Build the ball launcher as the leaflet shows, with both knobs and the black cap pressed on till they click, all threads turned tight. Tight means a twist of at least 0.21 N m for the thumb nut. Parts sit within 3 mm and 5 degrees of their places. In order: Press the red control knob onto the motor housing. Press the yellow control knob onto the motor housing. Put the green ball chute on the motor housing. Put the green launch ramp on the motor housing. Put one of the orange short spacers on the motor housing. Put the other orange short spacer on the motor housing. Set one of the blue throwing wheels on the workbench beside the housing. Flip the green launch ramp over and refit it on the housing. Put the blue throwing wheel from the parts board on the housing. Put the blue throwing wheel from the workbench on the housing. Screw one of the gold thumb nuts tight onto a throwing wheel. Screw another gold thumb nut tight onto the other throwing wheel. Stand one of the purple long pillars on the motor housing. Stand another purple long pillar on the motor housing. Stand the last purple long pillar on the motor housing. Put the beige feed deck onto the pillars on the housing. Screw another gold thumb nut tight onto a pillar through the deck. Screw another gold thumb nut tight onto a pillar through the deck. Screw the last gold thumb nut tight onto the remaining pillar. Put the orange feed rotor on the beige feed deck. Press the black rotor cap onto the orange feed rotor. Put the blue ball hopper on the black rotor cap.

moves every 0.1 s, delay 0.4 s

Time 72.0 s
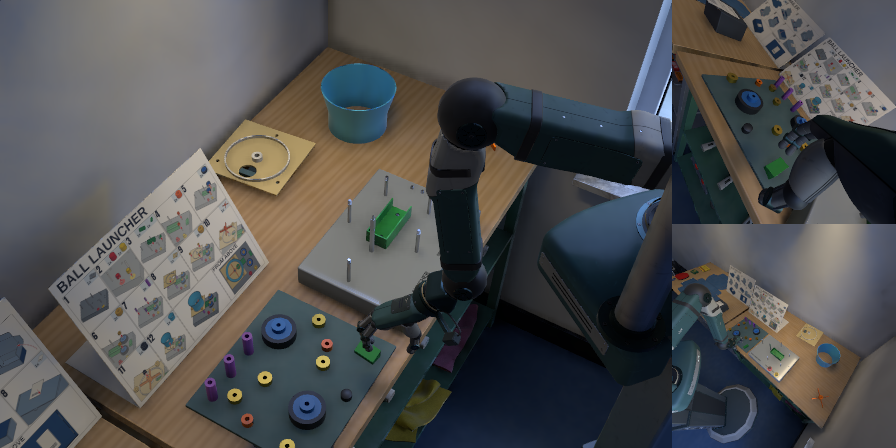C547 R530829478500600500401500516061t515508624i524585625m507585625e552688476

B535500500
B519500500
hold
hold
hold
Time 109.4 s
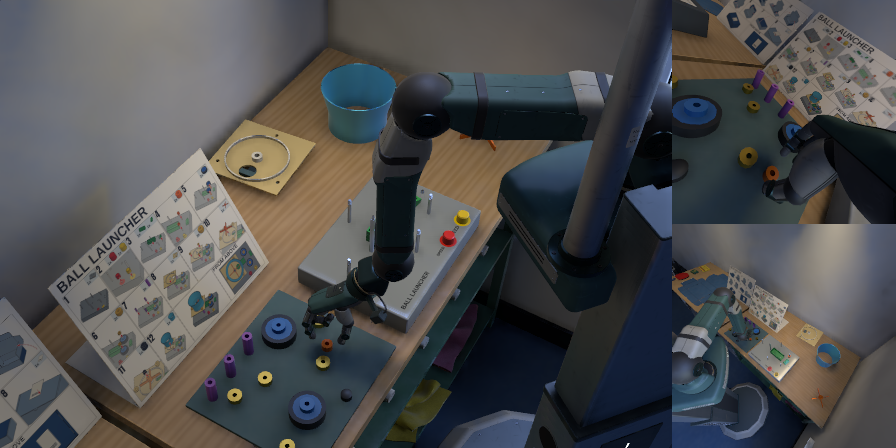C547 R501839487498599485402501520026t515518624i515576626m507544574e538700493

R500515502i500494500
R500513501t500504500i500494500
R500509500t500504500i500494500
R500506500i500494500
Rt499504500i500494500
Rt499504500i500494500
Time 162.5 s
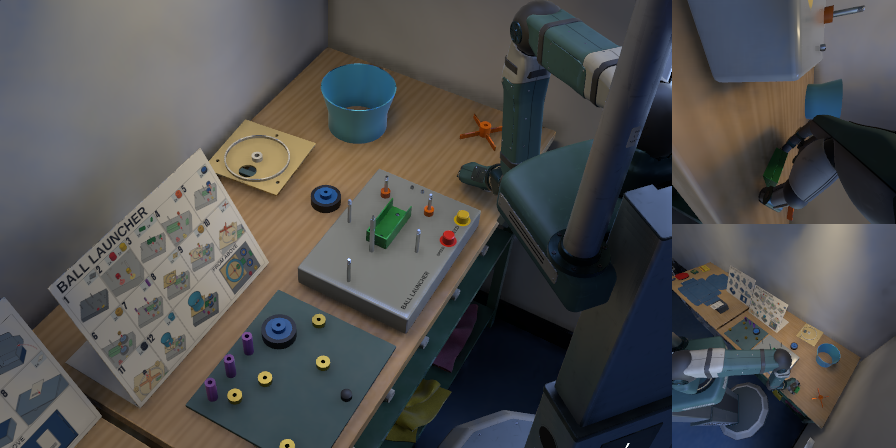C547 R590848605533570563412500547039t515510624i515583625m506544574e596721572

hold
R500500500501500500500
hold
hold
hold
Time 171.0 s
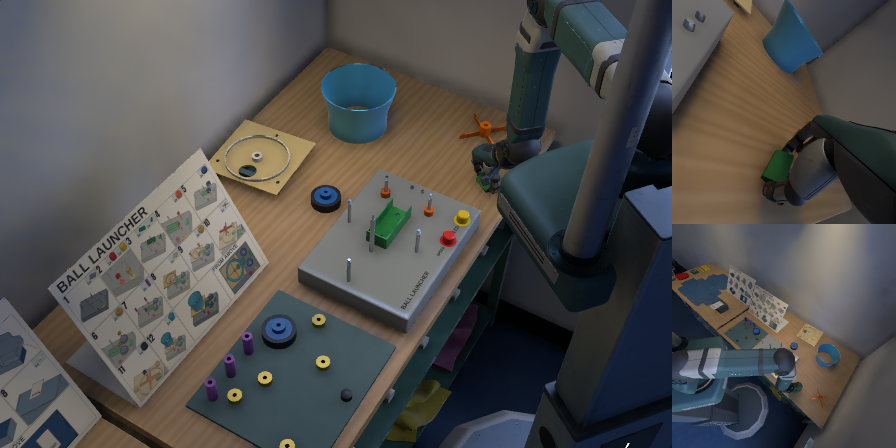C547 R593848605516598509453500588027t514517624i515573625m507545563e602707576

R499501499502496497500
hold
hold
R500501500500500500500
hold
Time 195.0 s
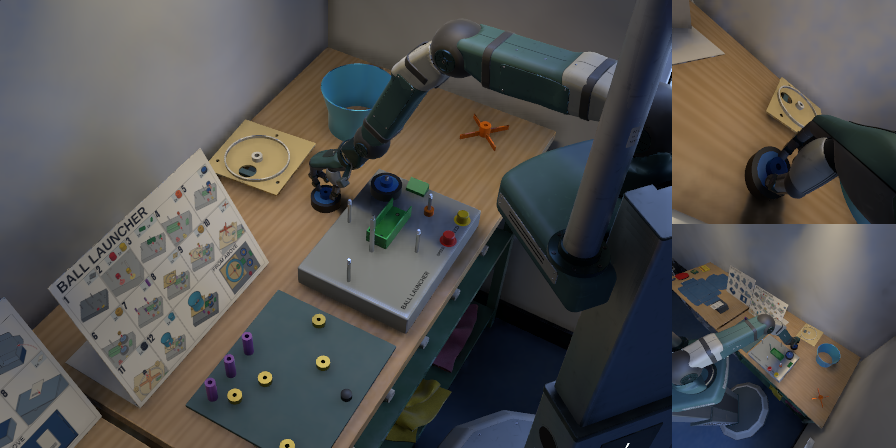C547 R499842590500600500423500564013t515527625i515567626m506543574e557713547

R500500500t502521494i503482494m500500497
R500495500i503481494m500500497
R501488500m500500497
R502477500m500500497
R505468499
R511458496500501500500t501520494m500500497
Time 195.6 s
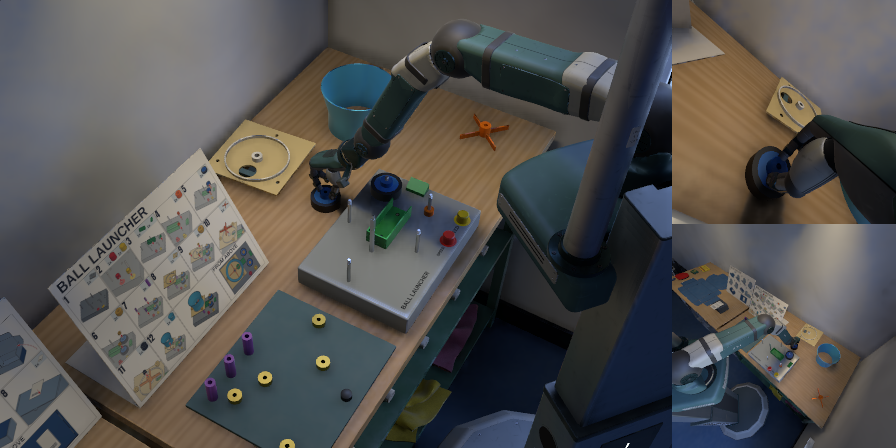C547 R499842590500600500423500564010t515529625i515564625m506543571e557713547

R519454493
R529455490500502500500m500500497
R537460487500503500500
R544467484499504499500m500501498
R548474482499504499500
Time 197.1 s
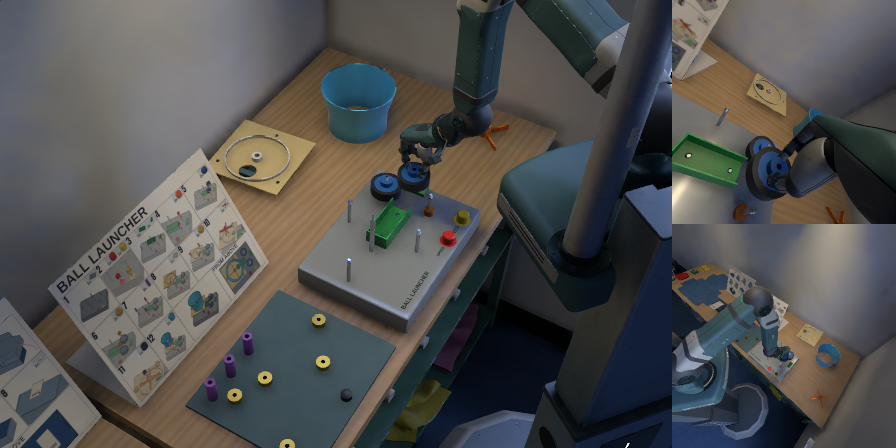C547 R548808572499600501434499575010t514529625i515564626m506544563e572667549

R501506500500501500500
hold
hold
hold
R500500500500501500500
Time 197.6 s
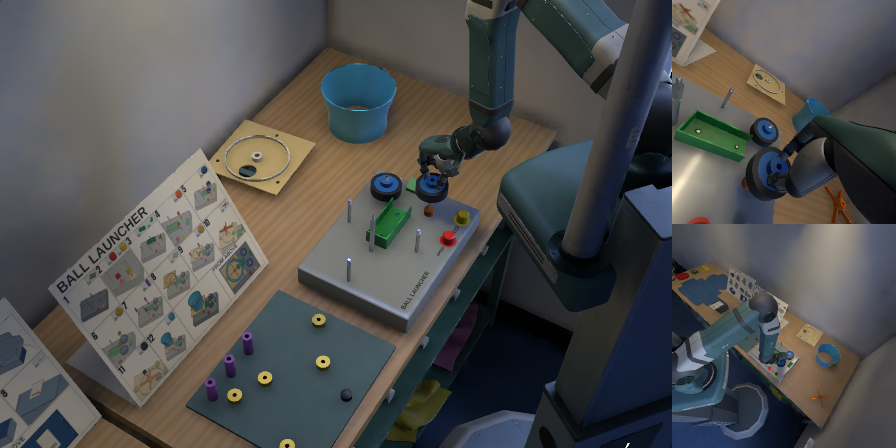C547 R556812569500600501436499577011t514529625i515564626m506545563e573671553

R500502499499502501500
R500504499499503502500
R500505499
R500505500
R500505500
R500506500
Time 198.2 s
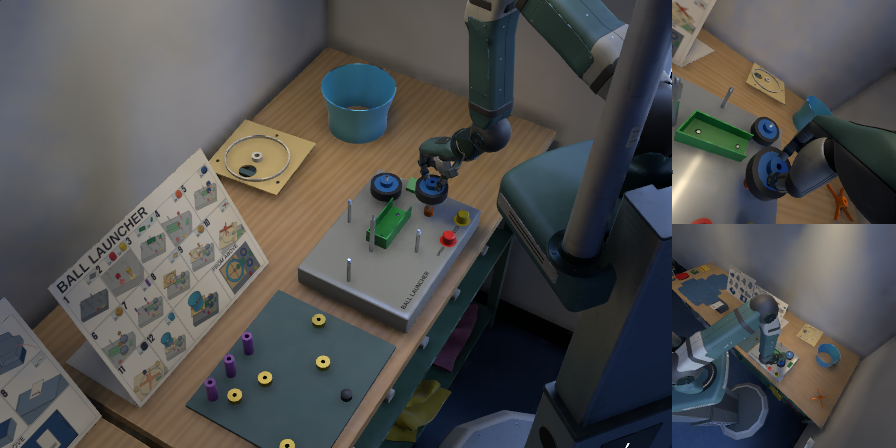C547 R556813569499600499438500579011t514529625i515564626m506545563e573673554

R500506500t504520494
R500506500
R501505500
R501499500
hold
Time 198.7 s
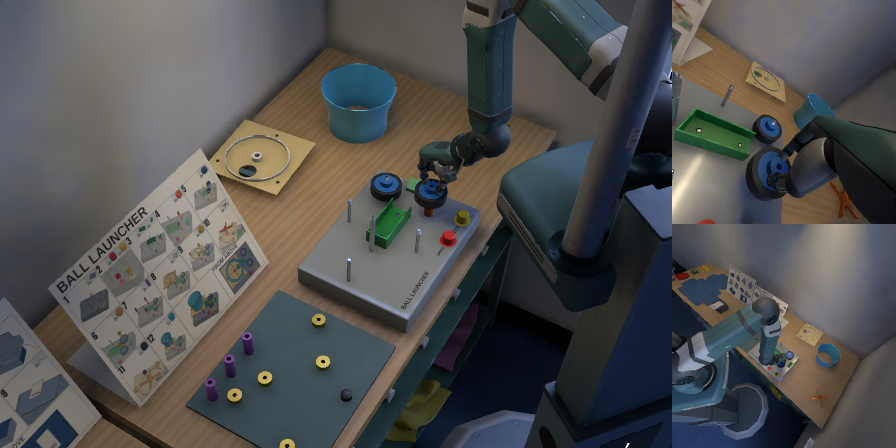C547 R556816569498600499439499579011t514529625i515564626m506545563e572676555

hold
hold
hold
R500500500
R500501500
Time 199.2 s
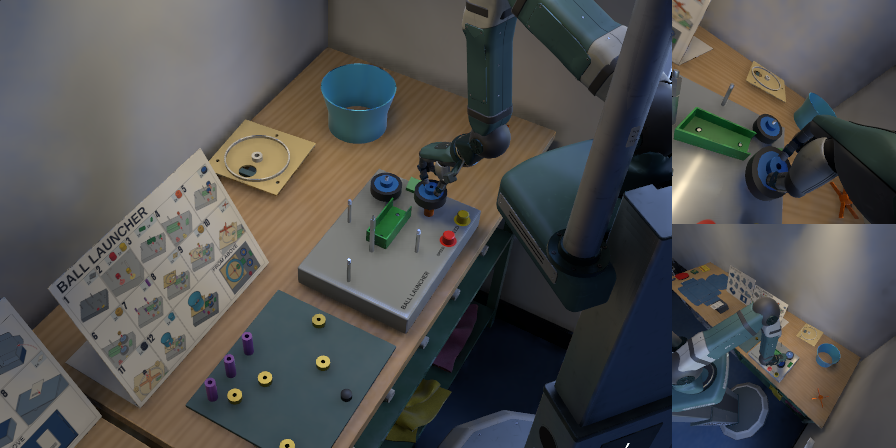C547 R556817569498600499439499579011t516529625i515564626m506545563e572676555

R500503500
R500505500
R500506500
R500505500
R500505500
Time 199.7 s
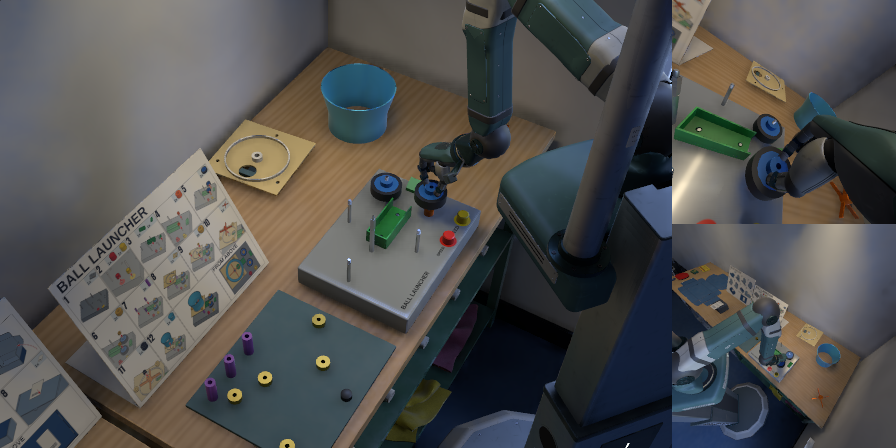C547 R556817569498600499439499579011t516529625i515564626m506545563e572677555

R500505499
R500506499
R500505500
R500505500
R500505500
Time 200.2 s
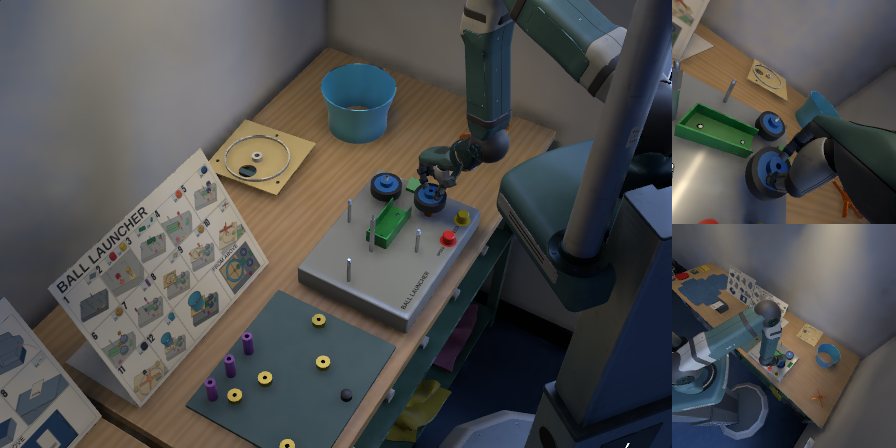C547 R556820569498600499439499579011t516529625i515564626m506545563e571679556

R500506500
R500506500
R500505500t501519494
R500505500
R500505499
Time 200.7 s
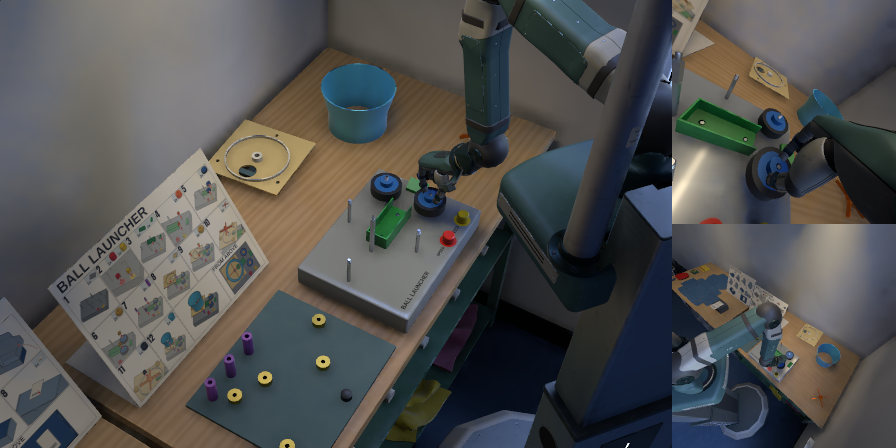C547 R556823568498600499439499579011t516529625i515564626m506545563e571683557

R500504499
hold
hold
R500500500
hold
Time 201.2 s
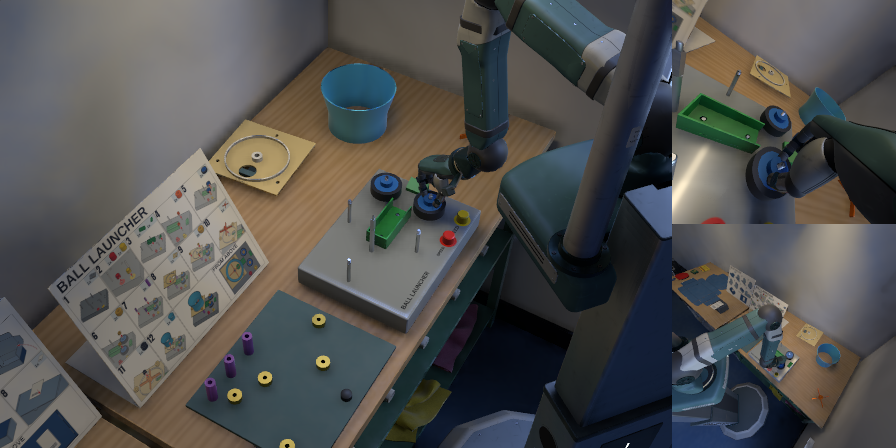C547 R556825568497600499439499579011t514529625i515564626m506545563e570685557

hold
R500500500
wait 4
Rt502514496i502487496
R500502500t501504499i501496499
R500503500t500499500i500501500
Rt500497500i500503500
Rt500494500i500505500m500500501
Rt501489500i500511500m500501504
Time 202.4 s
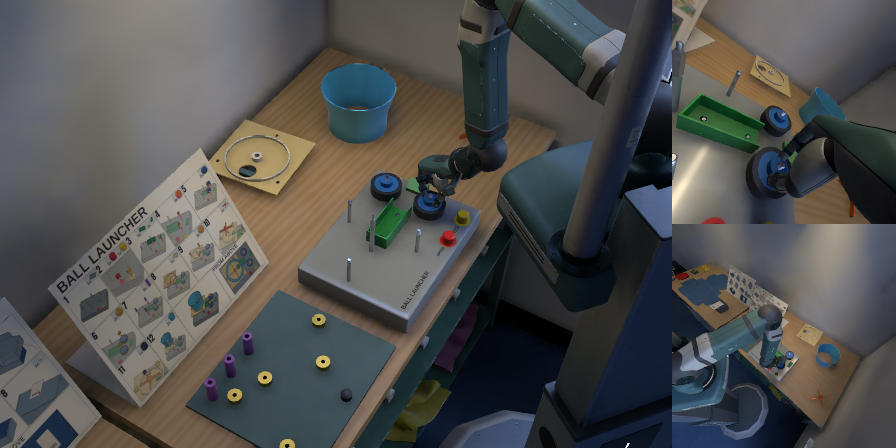C547 R556825568498600499439499579011t514529625i515565626m506545563e570685557

Rt501488500i500512500m500498507
Rt501489500i500511500m500498507
Rt501490500i500508500m500498507
Rt501490500
R501500498499499499500t502491501m500500503
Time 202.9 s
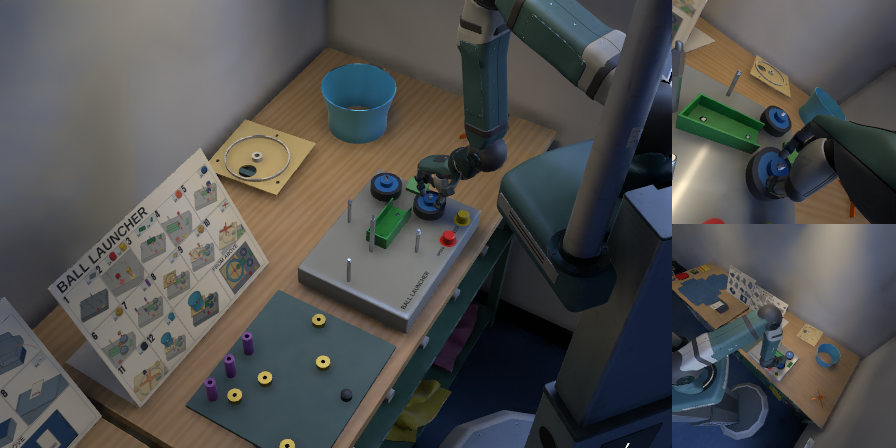C547 R555825568497600499439499579020t514523624i515571625m506546565e570686557

R500493496t501501501i500496500
R498487492500498500500t501512499i501488499m500500498
R492487483500495500500t501524496i502480497m500500497
R486492475500492500500t501523494i502478495m500500497
R486499474500492500500t499490501i499507501m500500502
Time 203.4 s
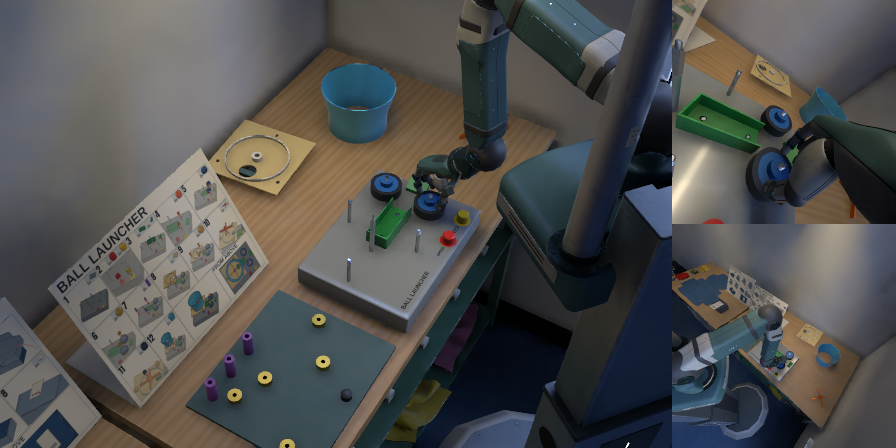C547 R555825568498600499439500579030t516516624i515579625m506543574e570685557

R489504480500494500500m500500502
R494504489t499482504m500500502
Rm500500502
hold
hold
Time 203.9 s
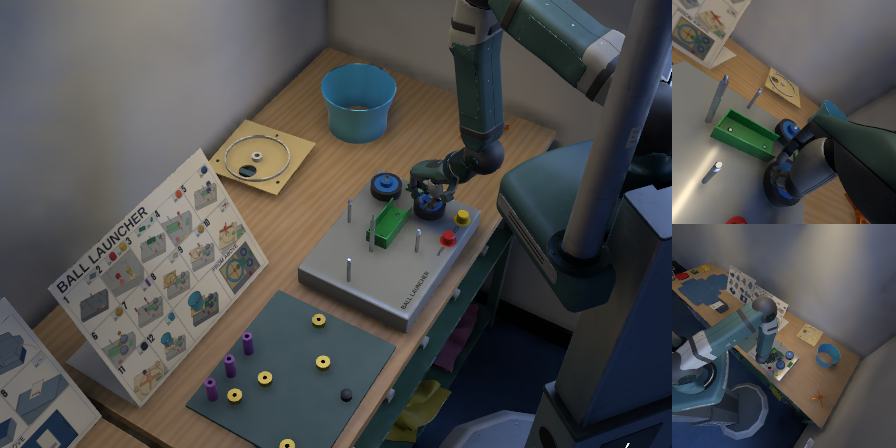C547 R551821559499600499431500572008t516531622i516565624m506543572e566681551

hold
R500498500t500499500i500501500
R499491499t500496500i500504500
R497482497500499500500
R492473490500496500500
R486469481500493500500
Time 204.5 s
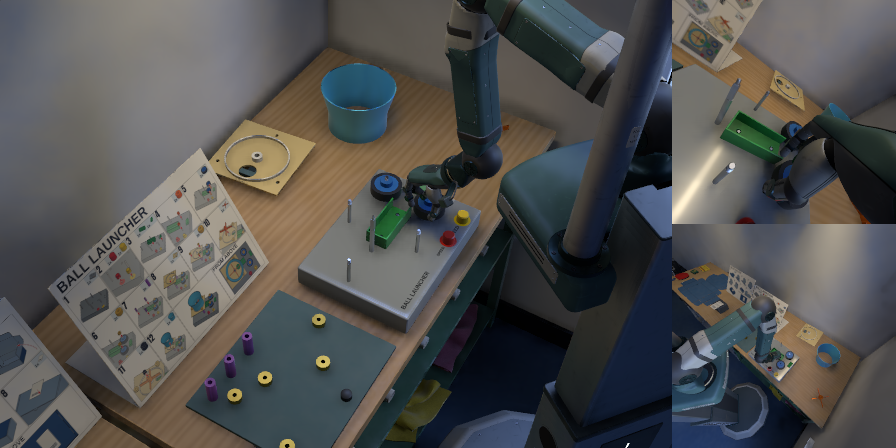C547 R550822557498600499430500571025t515519625i515574625m506543575e564683550

R478473470500489500500
R472478460500485500500
R470486453500483500500
R471492449500483500500
R473497447500483500500
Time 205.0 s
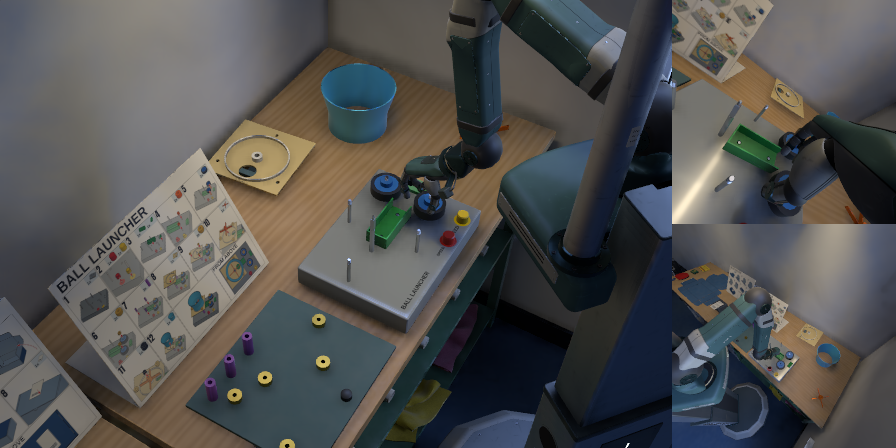C547 R547812553498600499426500568030t515515625i515578625m506543575e563672544

R474500446500483500500
R474503445500483500500
R474506444500483500500
R475507445500483500500
R476508445500484500500
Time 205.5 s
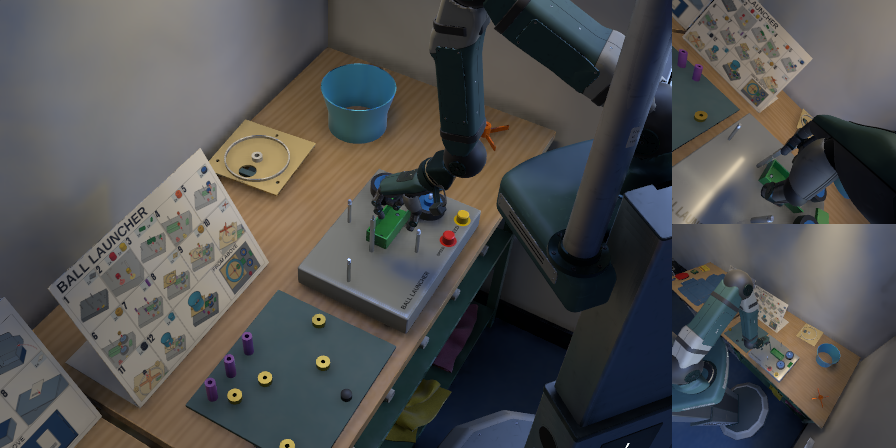C547 R533806531499600499410499544030t515515625i515578625m506543575e555665525

R476510445500484500500
R475512445500485500500
R475512446500486500500
R475513446500487500500
R475514447500487500500
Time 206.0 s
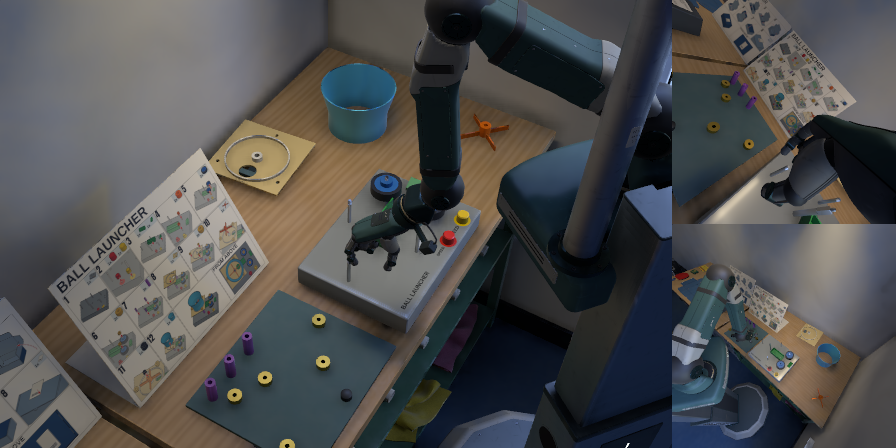C547 R521808505500600500401500516030t515515625i515578625m506543575e547667505

R476515448500488500500
R475515449500489501500
R475515449500490501500
R475517450500491500500
R476518450500491500500
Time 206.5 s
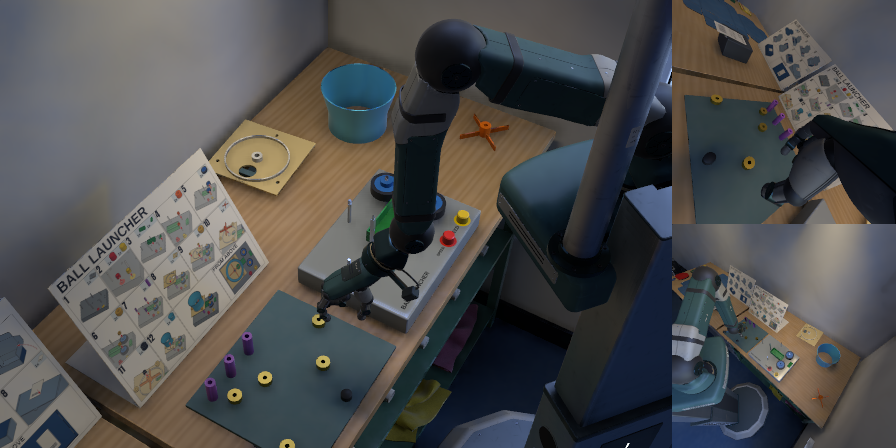C547 R508815479501600500400501491030t515515625i515578625m506543575e544674486

R476519451499492500500
R476520452499492501500
R479520457499494501500
R483520464500495501500
R487518474500496500500
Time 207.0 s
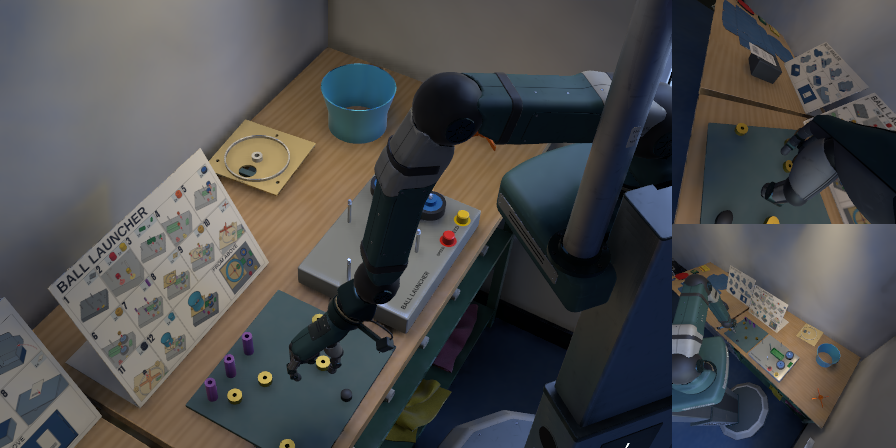C547 R495823454501600501404501473030t515515625i515578625m506543575e543685471

R492517483
R496513491
R499510497499500501500
hold
R500502500
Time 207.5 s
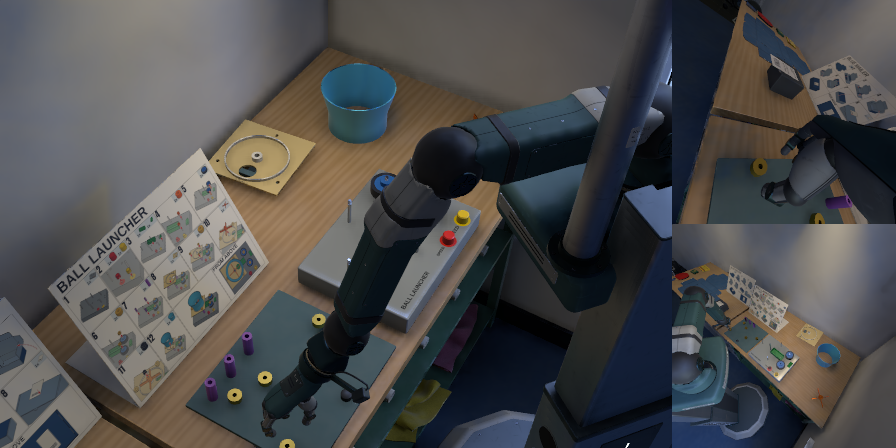C547 R485834434501600501407501463030t515515625i515578625m506543575e543700461

hold
hold
hold
R501506501t500507500i500495500
R502512501
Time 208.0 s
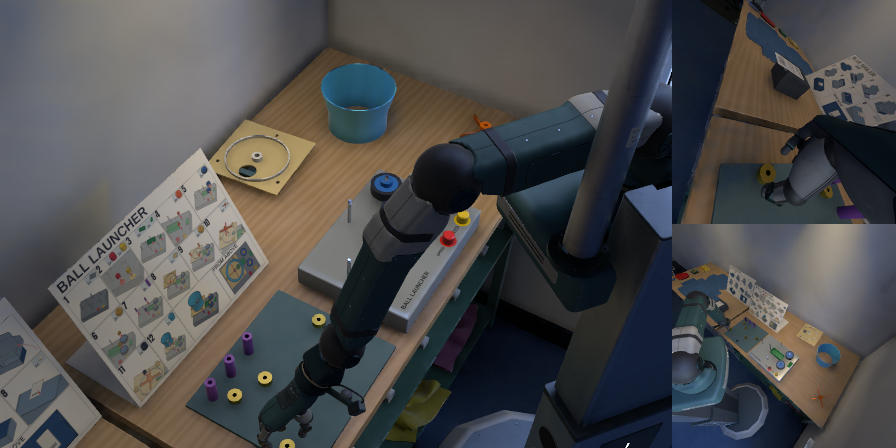C547 R483838432500600500407500462030t515515625i515578625m506543575e544706461

R502515501
R501513500t500505500i500496500
R500510500t500504500i500496500
R500506500t500504500i500496500
Rt500505500i500496500
Rt500505500i500496500
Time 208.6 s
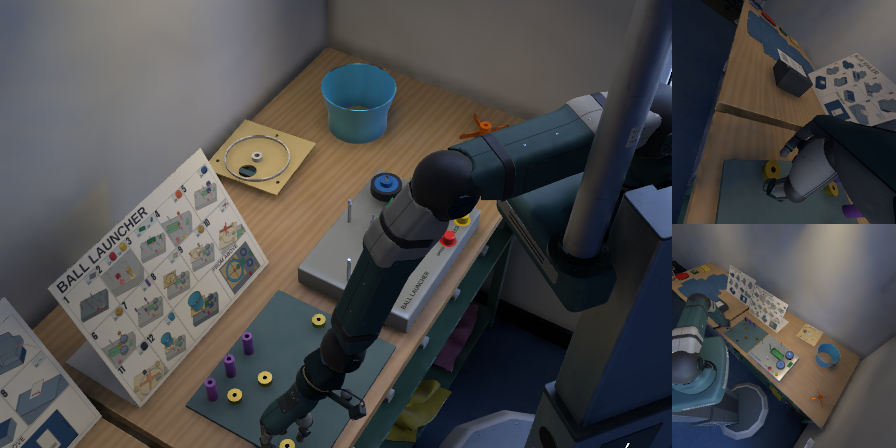C547 R484842432500600500407500462022t515521625i515574625m506543575e544709461

Rt500500499i500496500
Rt500501499i499500500
Rt500506498i500496499m500500499
R501499501t501512498i501492498m500500497
R501494501t501514497i502488497
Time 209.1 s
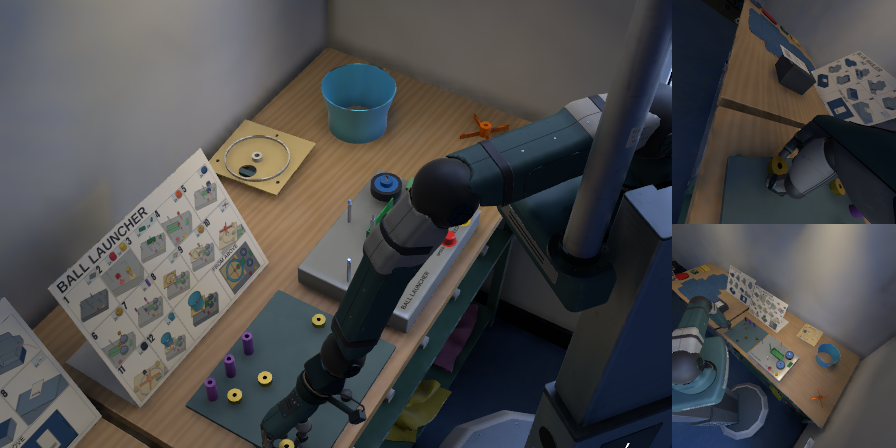C547 R484845432500600500407500462014t515527625i515568625m506543575e544713461

R501489504t501512497m500500497
R503483512500502500500i502487497m500500497
R508480523500504500500m500500497
R511477535500505500500m500500497
R514476543500507500500m500500497
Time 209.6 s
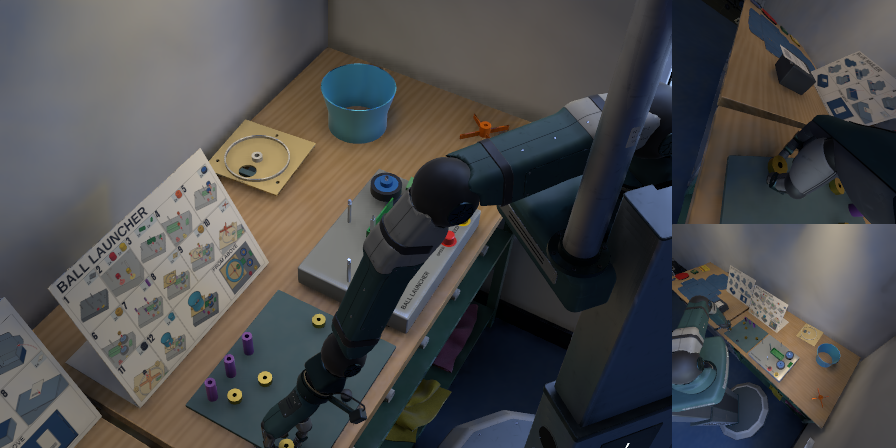C547 R484844432500600500407500462011t515530624i515568625m506543572e544712461

R516476548500508499500
R516476550500509499500m500500497
R516478552501509500500
R516479553501510500500
R517480553500510499500m500501498
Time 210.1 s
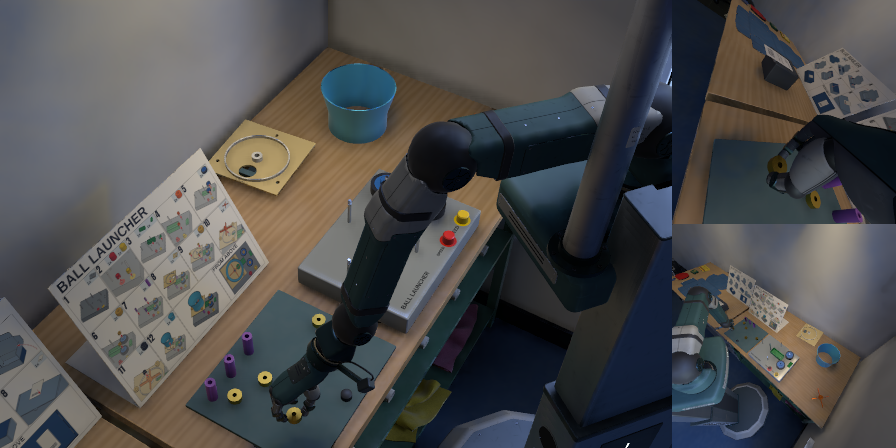C547 R488834445499600500405499469010t516530624i516567625m507543568e542698467

R516480553500511499500
R516481554500511500500
R517482555501512500500
R517483555501512499500
R517483555500513499500
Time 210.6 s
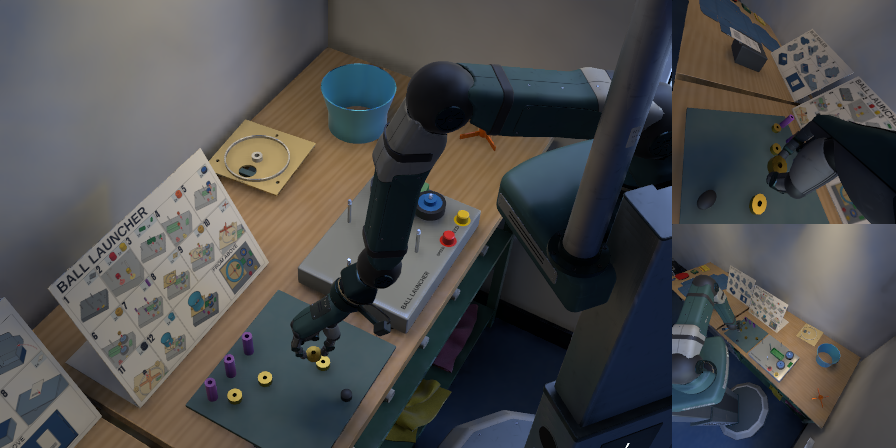C547 R496823470500600500401500485011t516530624i516567625m507544564e541683481

R517484555500513500500
R517485555501513500500
R517486555501513500500
R517486556500514500500
R518487556500514500500
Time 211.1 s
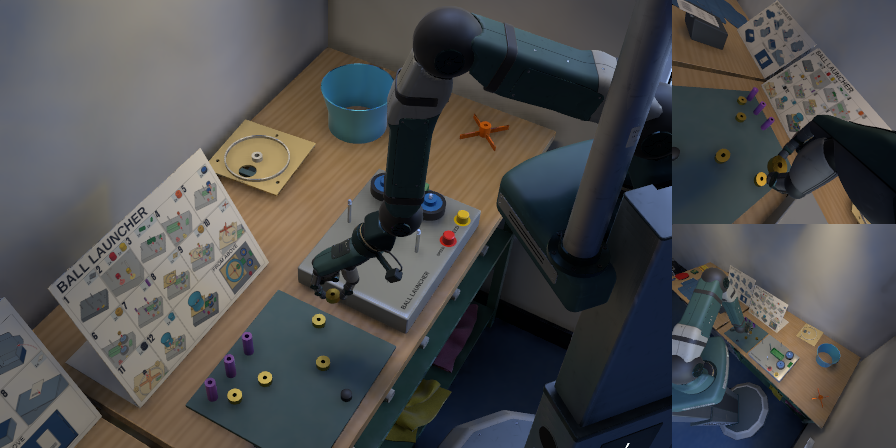C547 R505813497500600500400500506011t516530624i516567625m507544563e544673498

R518488557500514499500
R518489557501514499500
R518490557501514500500
R518492557501514500500
R519494557500514500500
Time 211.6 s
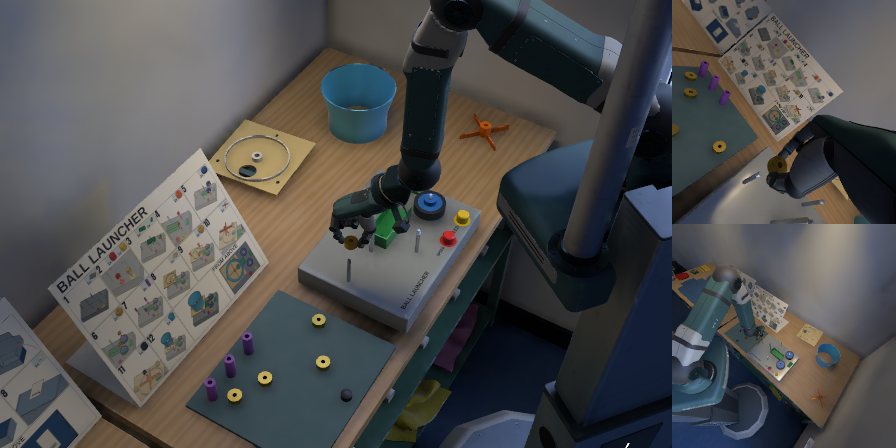C547 R514806523500600500405500530011t516530624i516567625m507544563e551666516

R519497557500514500500
R519500557501513500500
R519506557501512500500
R519512554500512500500
R516520545500510500500
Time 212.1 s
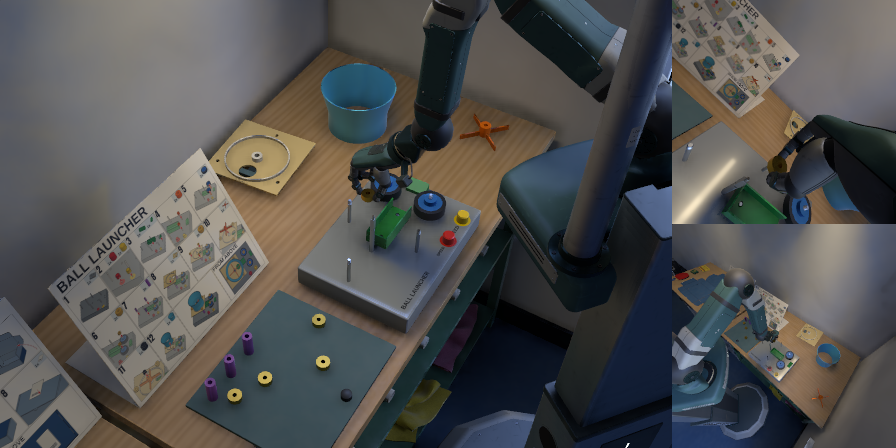C547 R522802551500600500415500552011t516530624i516567625m507544563e561662532

R512526533500507500500
R507527520
R504523510501502500500
R502516504
R502511501
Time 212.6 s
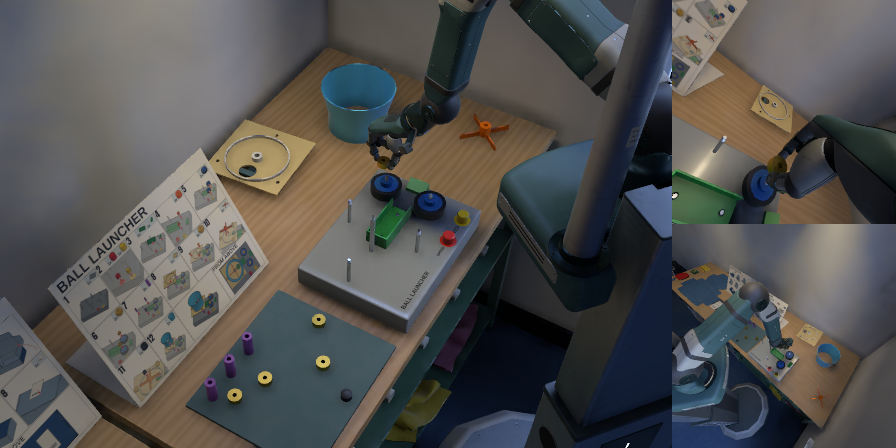C547 R531806577500600500428500570011t516530624i516567625m507544563e568667546

R501505500
R500502500
R500500500
hold
hold
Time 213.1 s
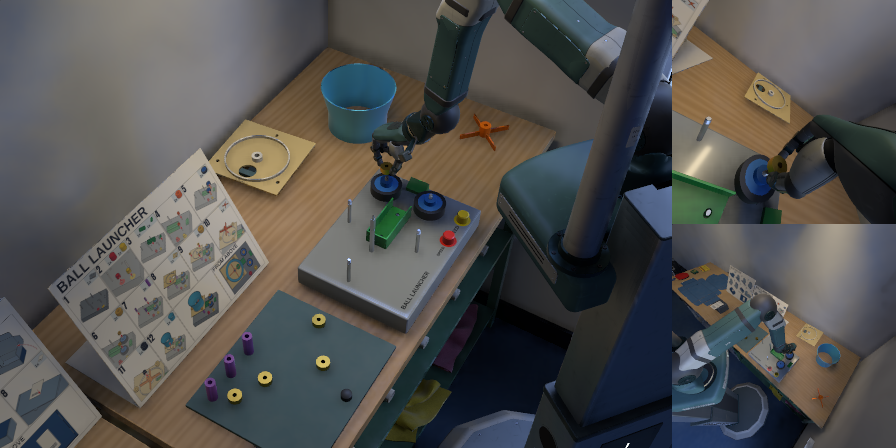C547 R533816583500600501431500572011t516530624i516567625m507544563e567677551

hold
R500500500501499500500
R500501499502498499500
R501502498502497499500
R501502498502497500500
R501503498502498500500
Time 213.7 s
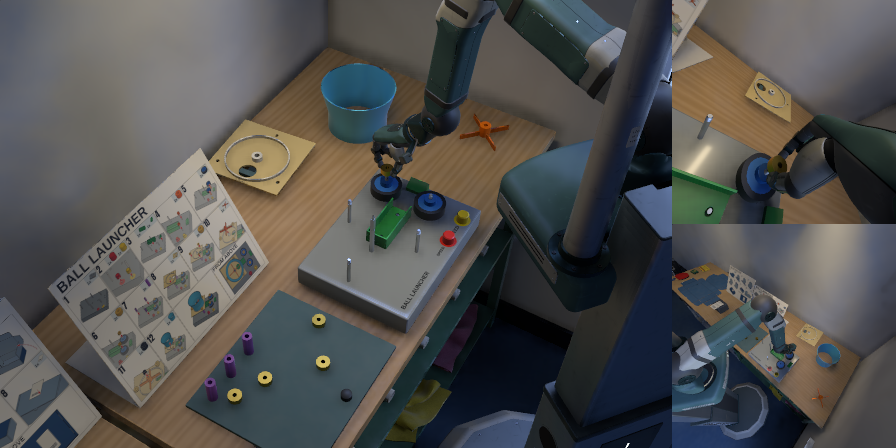C547 R533817583500600501431500572011t516530624i516567625m507544563e567678552

R500504499
R500505500
R500506500
R501505500
hold
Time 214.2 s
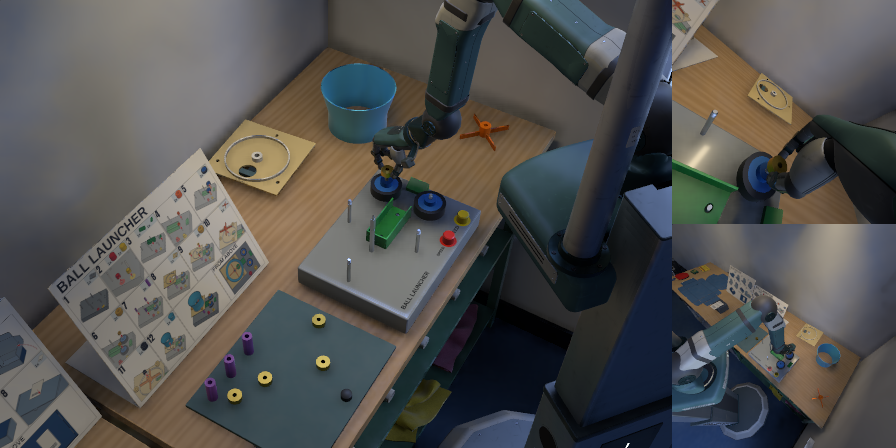C547 R533818582501600504428498569011t516530624i516567625m507544563e567679552

hold
R500501500t500505499i501493498
R499501501t500499500i500499500
R499501501497503500500t500498500i500502500
R500501501495505501500t500497500i500504500
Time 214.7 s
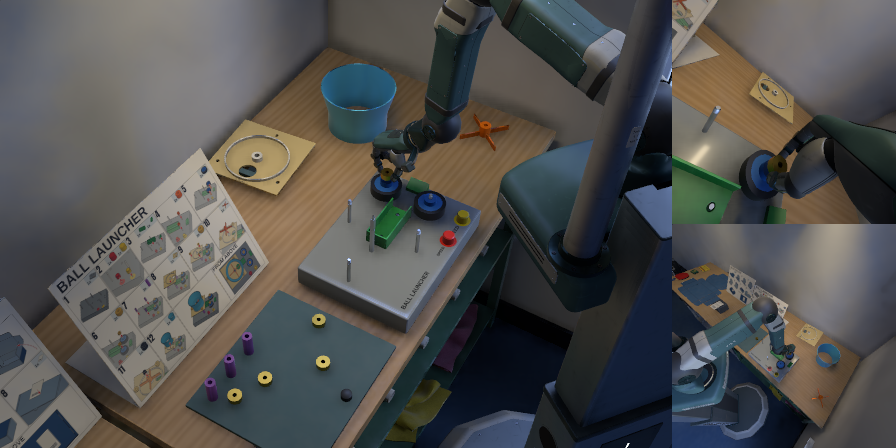C547 R533820582501600505428497569011t516530624i516567625m507544563e566681552

Ri500504500
Rt500498500i500502500
Rt500498500m500500501
R500500500500500500500t500497500m500499505
Rt499504500i499496500m500499511
hold
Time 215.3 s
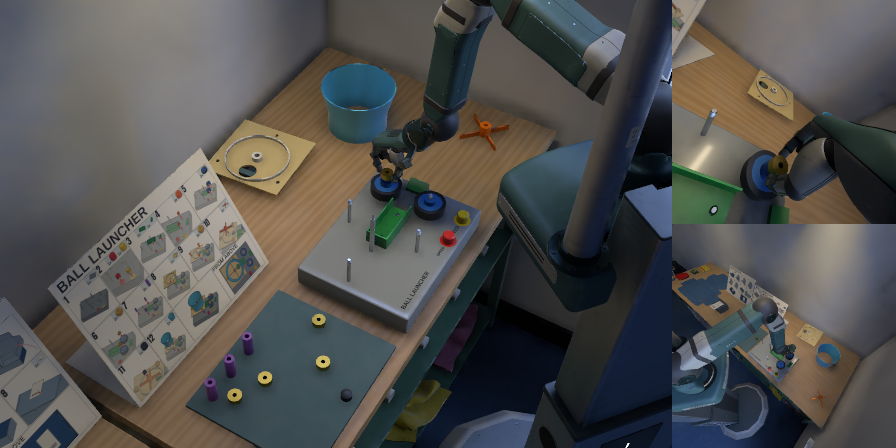C547 R533820582500600500431500572016t516526624i516570625m507544563e567681552

Rt500504500i500496500
Rt500499500i500495500
Rt500501500i500497500
Rt501507498i501493498m500500498
Rt501513497i501489497m500500497
Rt502513496i502488496m500500497
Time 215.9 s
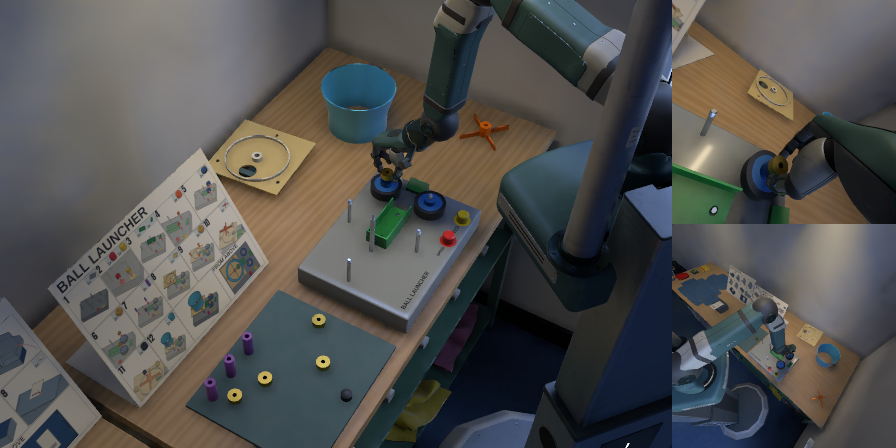C547 R533820582500600500431500572013t515527624i515568626m507543574e567681552

Rt502513497m500500497
Ri502488497m500500497
Rt501512497m500500497
Rm500500497
hold
Rm500500497
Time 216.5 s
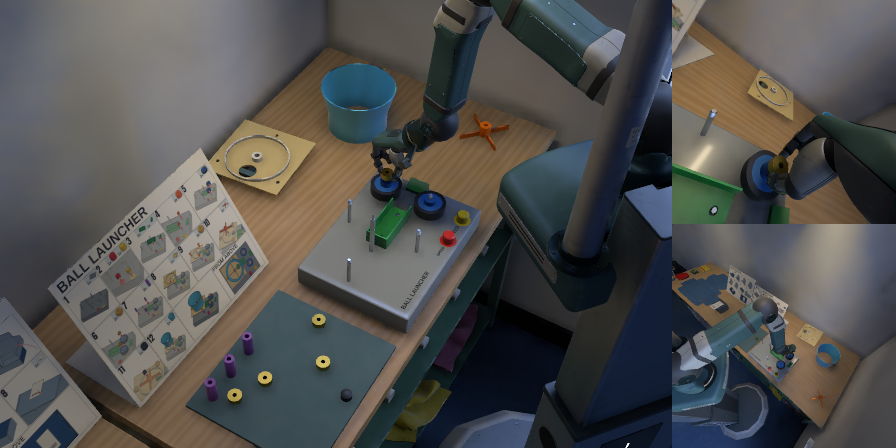C547 R533821582500600500431500572011t515529624i516566625m507543570e566681552

hold
Rt502512497m500500497
hold
hold
Rm500501499
hold
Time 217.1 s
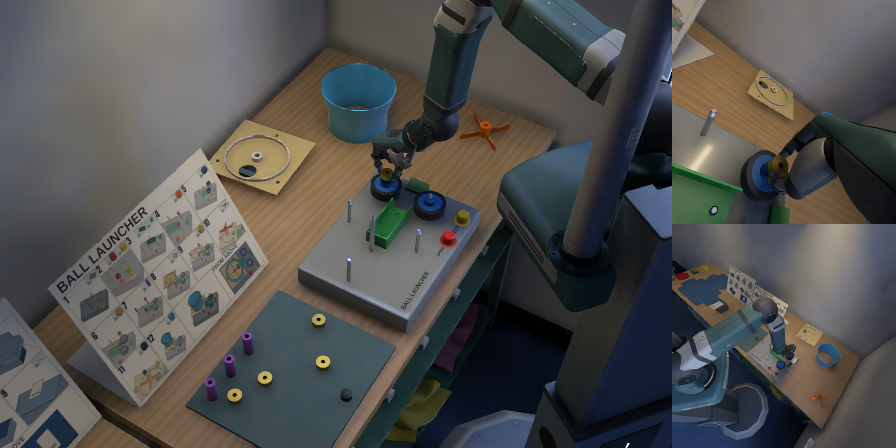C547 R533820582500600500431500572011t515529624i516566625m507543565e567681552

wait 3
Rt501507498i501493498m500500501
Rt500496500i500504500m500500502
Rt498495500i502505500m500500503
Rt493497500i507503500m500500503
Rt487502500i512498500
Rt485507500i514493500m500500502
Rt490509500i510492500
Rt499510500i502490499m500500502
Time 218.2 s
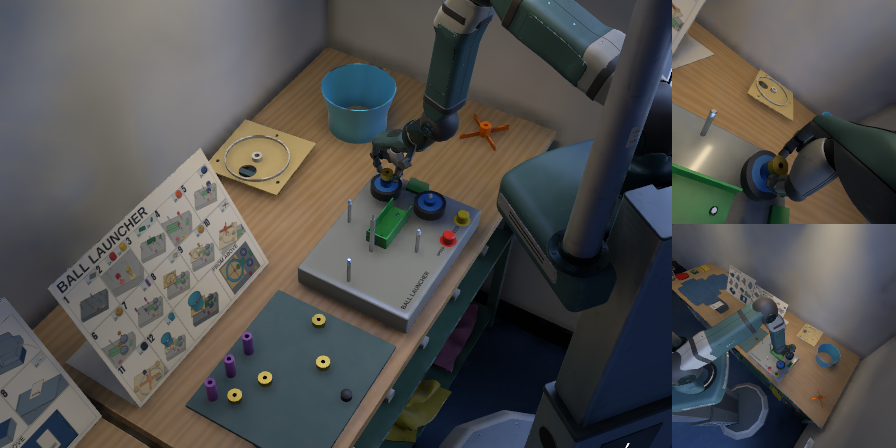C547 R533820582500600500431500572017t514525624i517570625m507544565e567681552

Rt508513499i495488497
Rt511514498i492486496
Rt512508499i494491497
hold
Rm500500501
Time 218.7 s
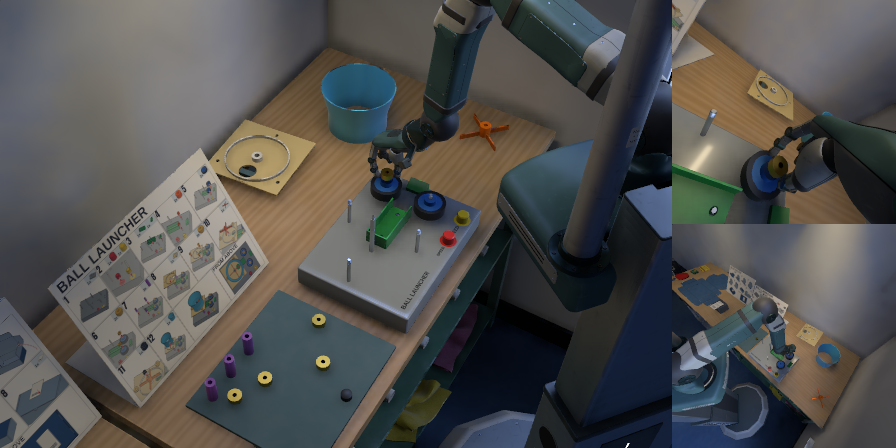C547 R533820582500600500431500572002t500535624i531560625m507544568e567681552

Ri495491497
hold
Rt510509498
hold
Ri496491496
